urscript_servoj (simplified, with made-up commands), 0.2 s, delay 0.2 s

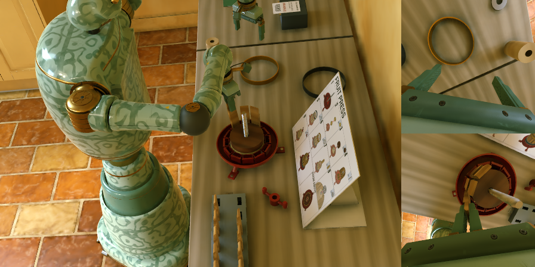R joints 93 12 -95 98 -133 106 20, 439 -6 175, 11 -5 -99, 54 -84 10, 7. L joints 109 60 -121 86 -106 84 -130, 496 420 152, 0 0 -100, -79 62 0, 110. Torso joints 366. Base. Camera 602 -1290 1489, -15 66 -74, 99 7 -13
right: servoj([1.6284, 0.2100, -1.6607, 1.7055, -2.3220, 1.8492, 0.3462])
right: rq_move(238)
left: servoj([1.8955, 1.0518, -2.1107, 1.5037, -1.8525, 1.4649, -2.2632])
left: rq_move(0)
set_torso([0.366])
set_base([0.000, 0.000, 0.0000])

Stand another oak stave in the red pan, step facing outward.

right: servoj([1.6261, 0.2076, -1.6631, 1.7016, -2.3236, 1.8472, 0.3458])
right: rq_move(255)
left: servoj([1.8951, 1.0525, -2.1106, 1.5037, -1.8523, 1.4640, -2.2634])
